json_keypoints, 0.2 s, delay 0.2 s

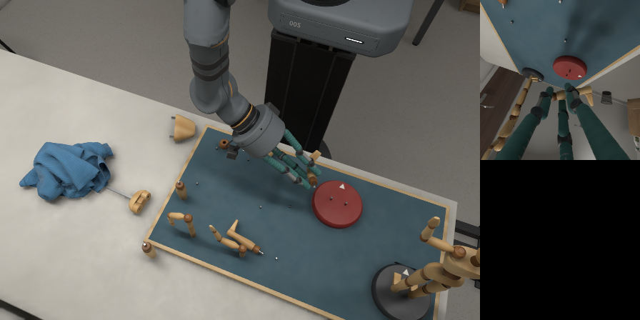R 393 108 155, 1 76 -65, -46 -58 -68, 29. Base. Camera 798 92 891, -46 -17 -87, -37 93 1
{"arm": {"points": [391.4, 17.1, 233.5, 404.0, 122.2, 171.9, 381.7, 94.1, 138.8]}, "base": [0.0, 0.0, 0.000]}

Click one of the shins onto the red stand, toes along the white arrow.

{"arm": {"points": [377.6, 54.7, 209.1, 383.2, 169.9, 174.7, 383.4, 162.6, 156.0]}}
